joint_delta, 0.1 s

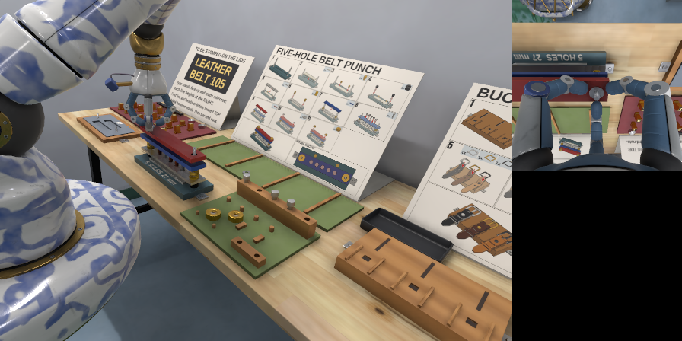R joints 8 48 68 106 -51 63 20, 402 288 95, -1 1 -100, 50 86 0, 30, tips 0 -23 132, 20 12 132, -20 11 132. Torso joints 496. Base. Camera 29 -448 386, 66 61 -44, 72 -69 10

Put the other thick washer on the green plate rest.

R500501499500500500500491t500504500i496497500m504498500 B500500500
